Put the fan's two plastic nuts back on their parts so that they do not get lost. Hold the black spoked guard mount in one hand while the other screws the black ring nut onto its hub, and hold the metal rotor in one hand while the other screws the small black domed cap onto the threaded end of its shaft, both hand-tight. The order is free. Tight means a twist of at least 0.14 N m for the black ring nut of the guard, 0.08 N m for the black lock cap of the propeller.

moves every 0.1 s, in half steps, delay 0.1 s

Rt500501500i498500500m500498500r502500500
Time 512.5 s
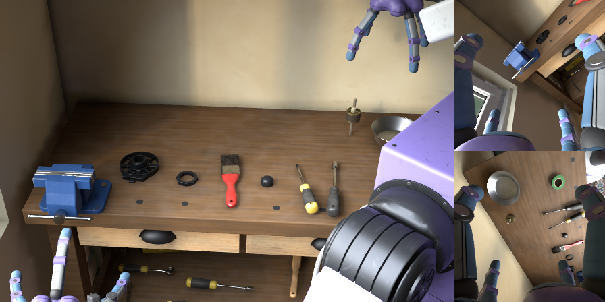C536 R604676614500600500407500463195t500390679i609500679m500609679r391500679 L421738471497511599600504503195t500610679i610500679m500390679r390500679

Rt500504501i493500502m500493502r507500502
Rt500522506i486500504m500486504r514500504
Rt500522506i486500504m500486504r514500504
Rt500522505i486500503m500486503r514500503
Rt500522504i486500503m500486503r514500503
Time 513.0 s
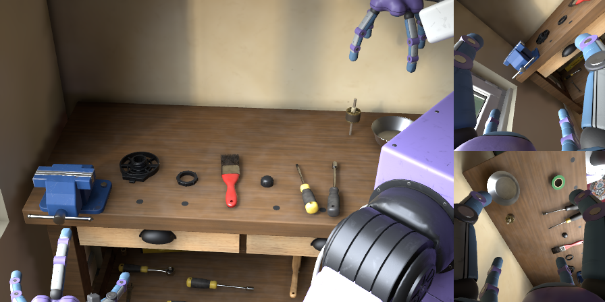C536 R604676614500600500407500463171t500408684i598500682m500598682r402500682 L421738471497511599600504503195t500610679i610500679m500390679r390500679

Rt500521502i486500502m500486502r514500502
Rt500516501i486500502m500486502r514500502
Rt500509499i485500501m500485501r515500501
Rt500507499i486500501m500486501r514500501
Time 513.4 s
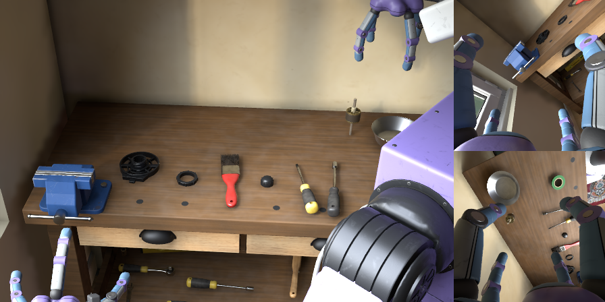C536 R604676614500600500407500463130t500432687i582500685m500582685r418500685 L421738471497511599600504503195t500610679i610500679m500390679r390500679

Rt500507498i486500500m500486500r514500500
Rt500508497i486500499m500486499r514500499
Rt500508497i487500499m500486499r513500499
Rt500509497i489500499m500486499r511500499
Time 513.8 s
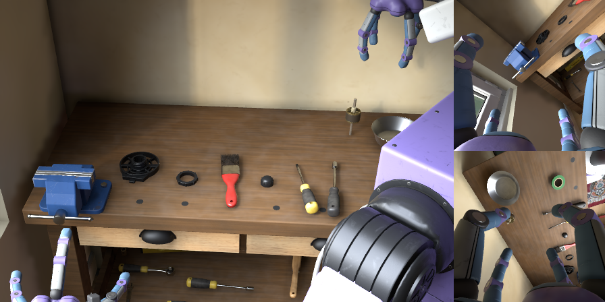C536 R604676614500600500407500463104t500442685i565500685m500565685r435500685 L421738471497511599600504503195t500610679i610500679m500390679r390500679

R500500500500498500500t500509496i492500498m500486498r508500498 L504498502t500493500i493500500m500507500r507500500
R494502499501492504500t500509496i494500498m500486497r506500498 L515490509501504502500t500488500i488500500m500512500r512500500
R487506500502482512500t500505497i496500498m500486497r504500498 L528478519504508505500t500489500i488500500m500512500r512500500
R474510500504468517500i496500498m500486496r504500498 L545464530508514507500t500492500i489500500m500511500r511500500
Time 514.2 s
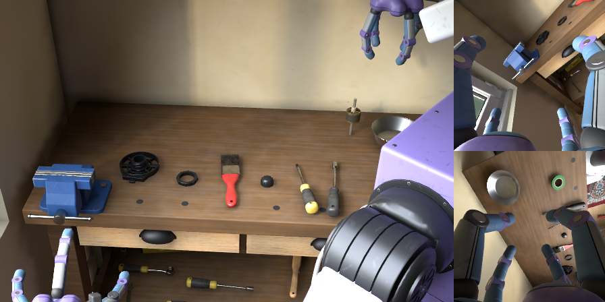C536 R603676614499600500408499461076t500453680i553500683m500548683r447500683 L423737472498511599600504502187t500603679i603500679m500397679r397500679

R463514499507456525500i496500498m500487496r504500498 L563452539512520508500t500494500i489500500m500511500r511500500
R445516495512442534500i496500498m500487496r504500498 L573442549517526512500t500495500i489500500m500511500r511500500
R432520496519432539500i496500498m500487495r504500498 L582436554521532514500t500494500i489500500m500511500r511500500
R422520496525428541500i496500498m500487495r504500498 L582434557524536514500t500493500i496500500m500504500r504500500
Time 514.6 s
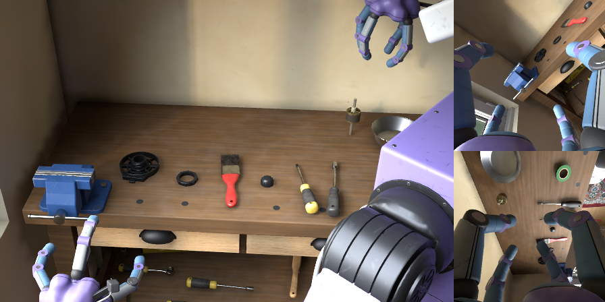C536 R595679613481598502426487434058t500455679i548500681m500532679r452500681 L435727479510503599599511490163t500593679i589500679m500411679r411500679

R415522494531430542500m500488494 L581434556525538516500t500492500i496500500m500504500r504500500
R412522496538432544500m500488494 L581434556529538517500t500492500i497500500m500503500r503500500
R413524498541438544500m500488493 L579438554531538516500t500501500i494500500m500506500r506500500
R422520499537452540500m500489493 L566448547527532514500t500492500i480500499m500520499r520500499
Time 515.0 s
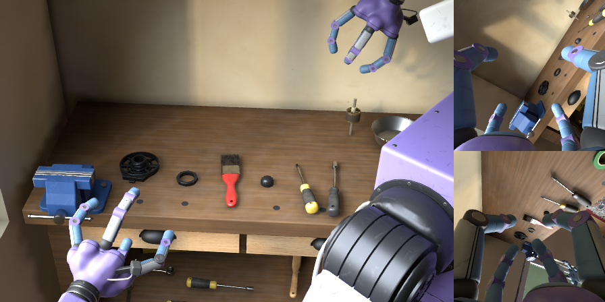C536 R577683612452588505472490405043t500455679i545500679m500518672r455500679 L453713491535488593591526469148t500584679i583500679m500417679r417500679

R435518499534464532500m500489492 L554458539523524512500t500497500i499500500m500501500r501500500
R446514500531470529500m500489492 L548462534522520511500t500489500i490500500m500510500r510500500
R456514502529474526500m500490492 L542466530518516509500t500501500i510500500m500490500r490500500
R461516503526482523500m500490491 L537470527515514509500
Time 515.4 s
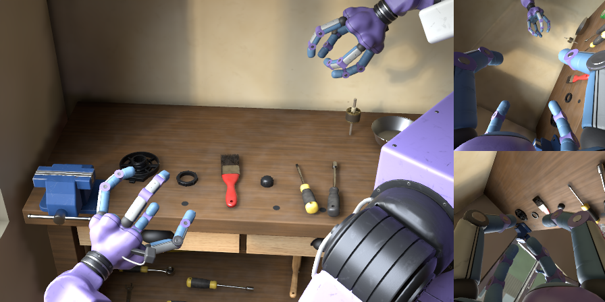C536 R563686611431572507502512401030t500455679i545500679m500504663r455500679 L466703499554476581581541459133t500579679i574500679m500426679r426500679

R466514502525486521500m500490491 L533474522513512507500m500492500
R470514501523486522500m500491491 L532476521512510506500
R471512503523486522500m500491490 L530476522511508504500i501500500r499500500
R467514501526488523500m500492490 L533474522512508506500
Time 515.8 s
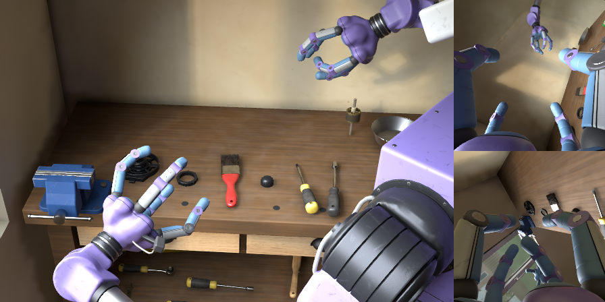C536 R555688612420559509512530405018t500455679i545500679m500492653r455500679 L474697504562471573575550456141t500580679i580500679m500420679r420500679

R460520499530490527500m500492490 L536472525512510506500
R458524498534490532500m500493490 L537470527512510506500
R455524495535494534500m500493490 L533472522511506504500
R454522491532500536500m500494489 L527480517508504504500
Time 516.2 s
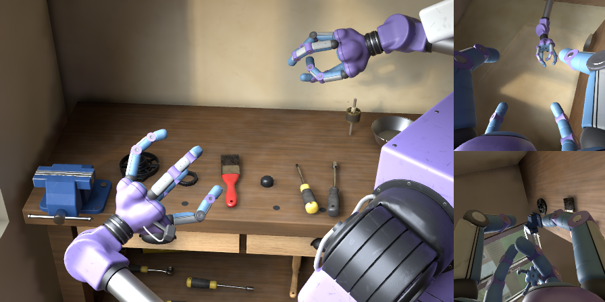C536 R547691612409540512512552415008t500455679i545500679m500483641r455500679 L482691509567467566570556457141t500581679i581500679m500420679r419500679

R452522485528504534500m500494489 L519486511
R451522483524508532500m500494489 L508492507501502502500
R447520481521510532500m500495490 L503498503
R443520477515512532500m500497492 L500500500
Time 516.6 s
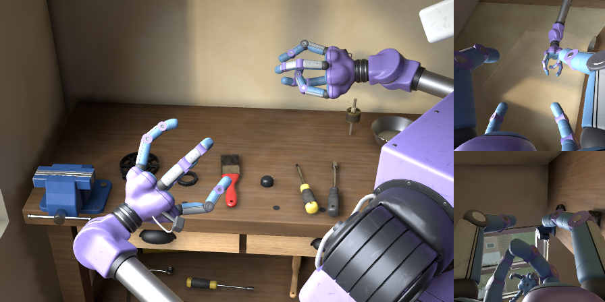C536 R537695609403514520496570428001t500455679i545500679m500476628r455500679 L486688512569466564568559457141t500581679i581500679m500420679r419500679

R442522475508514529500m500499494
R439522472503516529500m500500495
R435522473497514528500m500500496
R431522471493514526500m500501496
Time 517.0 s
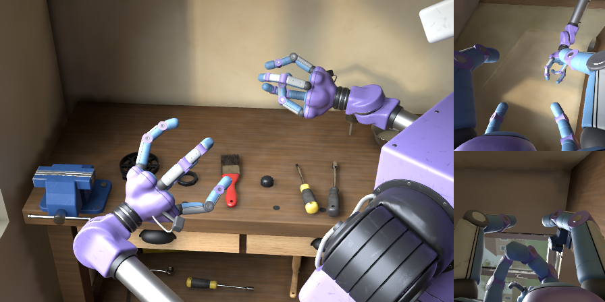C536 R525699605405491529473571435000t500455679i545500679m500473620r455500679 L486688512569466564568559457141t500581679i581500679m500420679r419500679

R423524472489514527500m500501496
R417522470484512528500m500501496
R410522475481512528500
R408522482477514526500
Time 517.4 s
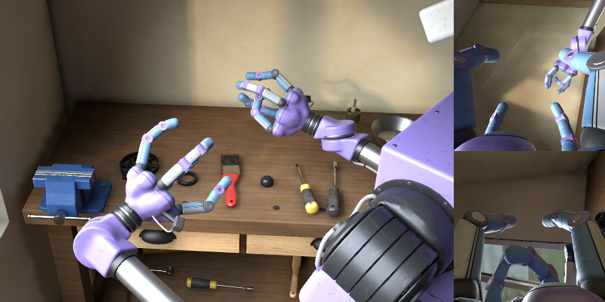C536 R509703599412475540454559434000t500455679i545500679m500474615r455500679 L486688512569466564568559457141t500581679i581500679m500420679r419500679

R407522490475516523500
R417524505479518509500
R428526519483520495500
R435528524486518486500
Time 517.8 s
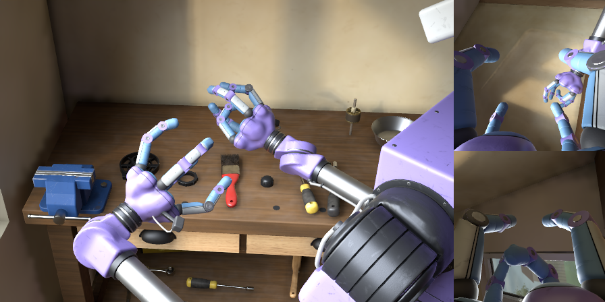C536 R490707598421469554438539432000t500455679i545500679m500474613r455500679 L486688511569466564568559457141t500581679i581500679m500420679r419500679

R434534527487514474500
R434536530490512462500
R440536530489510455500
R449536520494506454500
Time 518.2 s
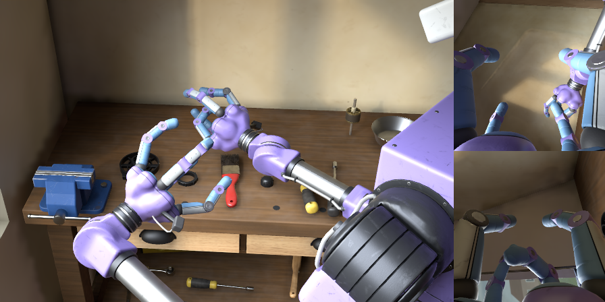C536 R476714604424487564438544435000t500455679i545500679m500474613r455500679 L486688512569466564568559457141t500581679i581500679m500420679r419500679

R459536510496500454500
R465532505498498456500
R462534500500494452500
R450546486505484439500
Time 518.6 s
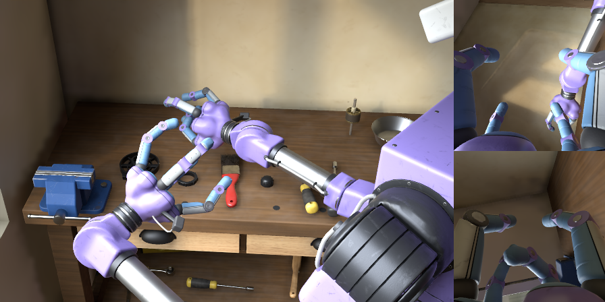C536 R466723606425513565453560435000t500455679i545500679m500474613r455500679 L486688512569466564568559457141t500581679i581500679m500420679r419500679

R441558471511474427500
R443564461517466422500
R454562462521462424500
R468556467521464434500
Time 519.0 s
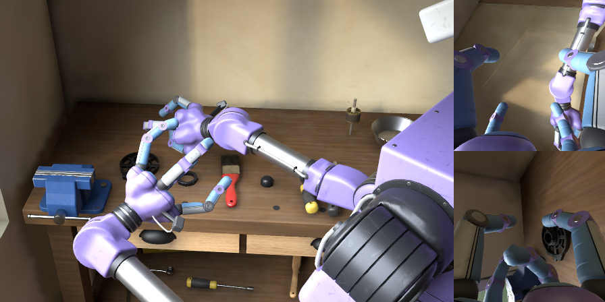C536 R455735601430544556498578437000t500455679i545500679m500474613r455500679 L486688511569466564568559457141t500581679i581500679m500420679r419500679

R479544474519470447500
R489530480513478462500
R493518488507486477500
R497512493505490483500
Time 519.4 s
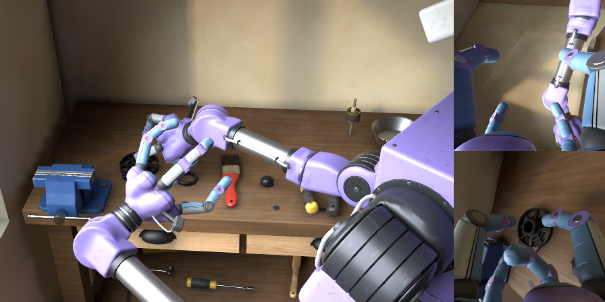C536 R450745595439563549542577453000t500455679i545500679m500474613r455500679 L486688512569466564568559457141t500581679i581500679m500420679r419500679

R498508494504492489500
R499502498
R500502500500500497500
hold
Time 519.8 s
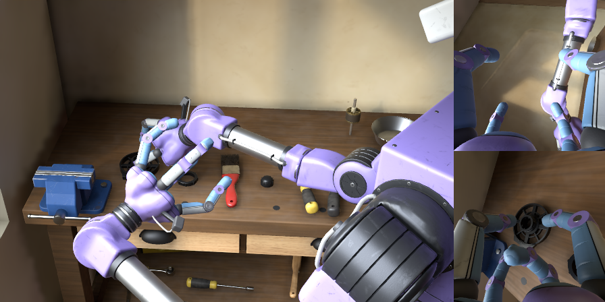C536 R450747593442567547551575458000t500455679i545500679m500474613r455500679 L486688511569466564568559457141t500581679i581500679m500420679r419500679

hold
R509508518496500498500
R519516536492500493500
R523526548490500488500
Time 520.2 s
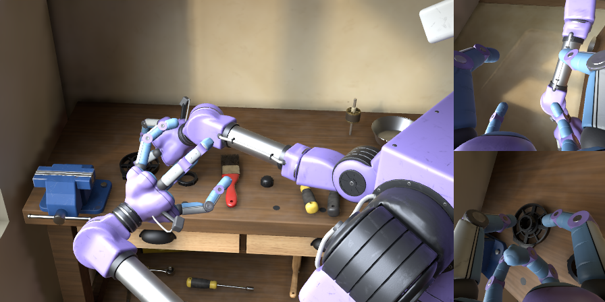C536 R450748594443568547552574457000t500455679i545500679m500474613r455500679 L486688511569466564568559457141t500581679i581500679m500420679r419500679

R521530545490500488500
R514532530492500491500 L500500500
R507530512
R502518499
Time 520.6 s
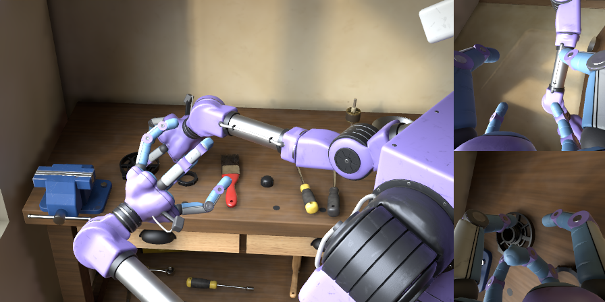C536 R455754603449575542557566452000t500455679i545500679m500474613r455500679 L486688512569466564568559457141t500581679i581500679m500420679r419500679

R500506500
hold
hold
hold
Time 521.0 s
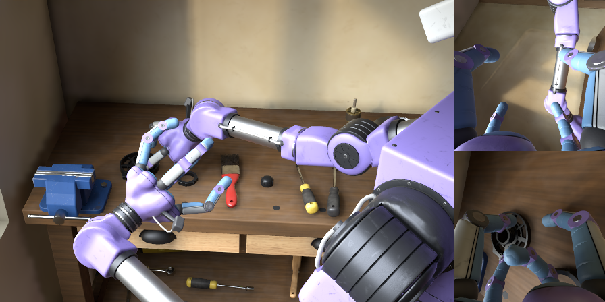C536 R455757603449575542558566452000t500455679i545500679m500474613r455500679 L486688512569466564568559457141t500581679i581500679m500420679r419500679

R499502498
R499508498499500498500
R499510498
R500510500
R500510500
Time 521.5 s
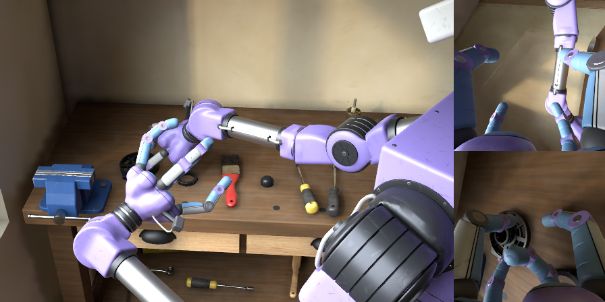C536 R455758603450576542558565452000t500455679i545500679m500474613r455500679 L486688512569466564568559457141t500581679i581500679m500420679r419500679

R498508501
R500510500
R500510500r498502500
Rr497503500
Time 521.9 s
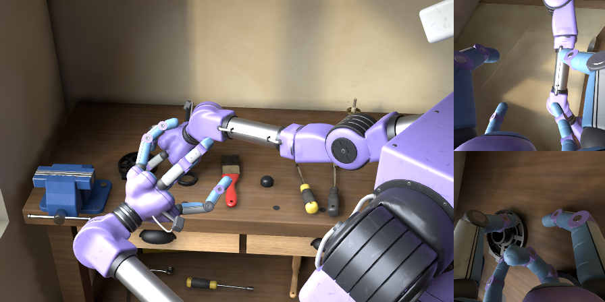C536 R455760603449576542558566452000t500455679i545500679m500474613r456498678 L486688512569466564568559457141t500581679i581500679m500420679r419500679

R500498500r496505501
R502498499r495507502
Rr495508502
Rr497506502
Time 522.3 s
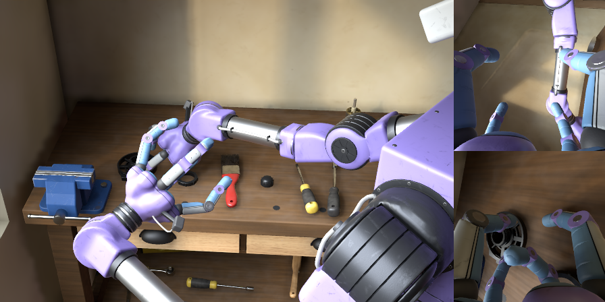C536 R455759603449576542558565451000t500455679i545500679m500474613r454501679 L486688512569466564568559457141t500581679i581500679m500420679r419500679

Rr499504502
Rr500501501
R503506497r501499500
R507506497r501497499
R511506494r502496498
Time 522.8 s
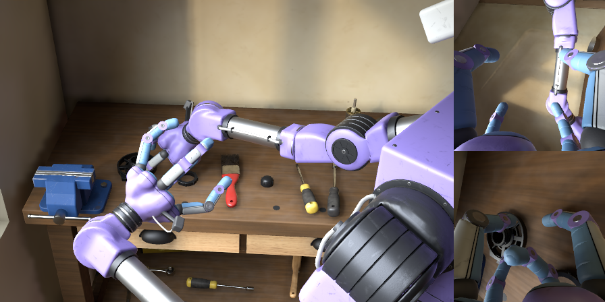C536 R455759603449576541558565451000t500455679i545500679m500474613r455501680 L486688512569466564568559457141t500581679i581500679m500420679r419500679

R515504490r502498498
R520502487r501500498
R523500487r499503500
R523500487r498505501
